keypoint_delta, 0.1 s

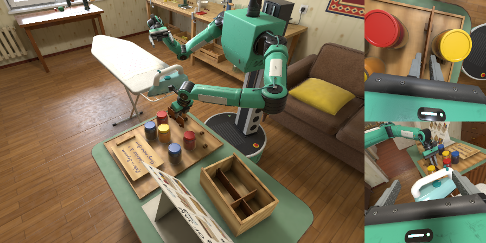R -120 479 1247, 32 28 -91, -95 10 -31, 110. L -26 729 865, -22 94 28, 79 1 61, 18. Base. Camera 803, 0 67 74, 100 1 0

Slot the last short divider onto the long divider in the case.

R500500500500500500500500500 L499509502 B500500500
